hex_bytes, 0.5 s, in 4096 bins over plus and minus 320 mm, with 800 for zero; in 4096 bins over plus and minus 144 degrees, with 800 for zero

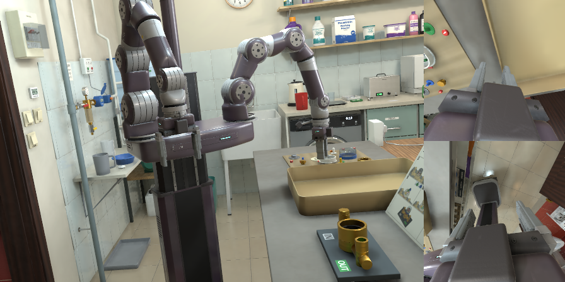R -118 261 1102, 0 100 0, -90 0 -44, 94. L 411 428 1588, 0 100 -2, -51 -2 -86, 39. Base. Camera 1394, -2 20 98, 99 11 0

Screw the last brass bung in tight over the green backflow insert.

7FD8017FF80080080000060051283E800800545969800800800
